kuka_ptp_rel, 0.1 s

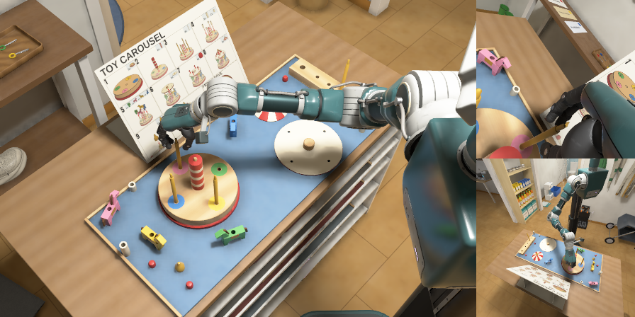R joints 2 38 3 98 27 -62 19, 526 -388 159, 6 0 -100, 97 -25 6, 25, tips 15 27 125, 24 67 125, 7 67 126, -10 41 65, -22 39 59. Torso joints 890. Base. Camera 392 365 1193, -1 -56 -83, -100 2 1

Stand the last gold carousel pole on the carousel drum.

PTP_REL {A1 -0.22, A2 1.05, A3 0.93, A4 1.91, A5 1.03, A6 -1.86, A7 0.38}
GRIP(25.5)
SET_ring({ring_x 0.0, ring_y -1.1, ring_z 0.9})
